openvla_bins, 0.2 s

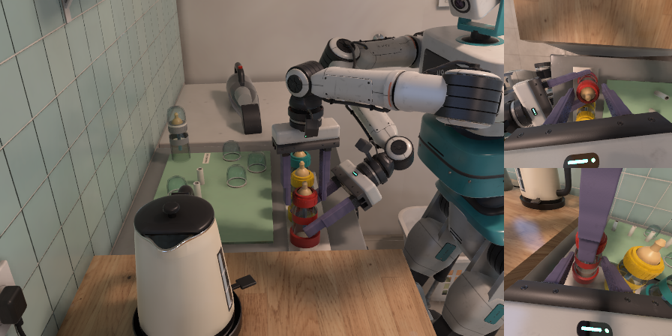R 113 117 1097, -82 58 2, -29 -44 85, 67. L 113 59 1064, 4 88 47, -98 12 -14, 67. Base. Camera 679, -4 -88 -47

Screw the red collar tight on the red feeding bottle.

128 128 128 128 128 128 92 128 128 128 128 128 128 88 128 128 128
